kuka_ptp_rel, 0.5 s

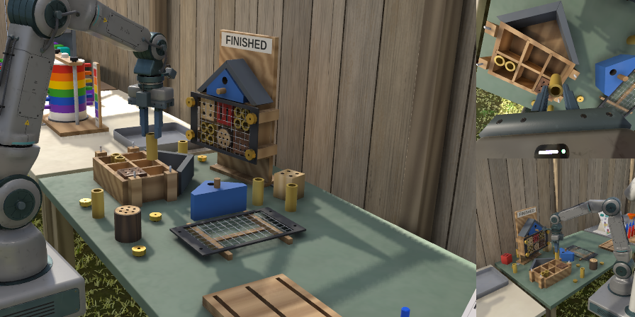R joints -9 11 12 102 -3 67 -7, 479 146 176, 0 0 -100, 48 -88 1, 28. Torso joints 361. Base. Camera -269 -1219 597, 58 76 -30, 80 -60 3

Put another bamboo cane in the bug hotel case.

PTP_REL {A1 -1.75, A2 1.71, A3 0.41, A4 0.62, A5 -0.25, A6 -2.30, A7 5.58}
GRIP(22.4)
